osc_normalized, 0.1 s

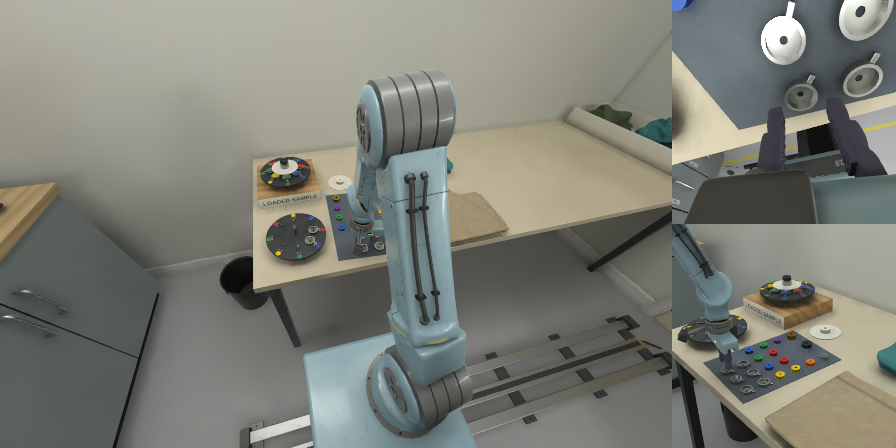R 448 -9 42, 1 0 -100, -18 -98 0, 35. Camera 17 167 639, 65 -15 -74, -23 -97 0

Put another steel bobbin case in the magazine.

[0.000, -0.001, -0.025, 0.000, 0.000, 0.000, 0.02]
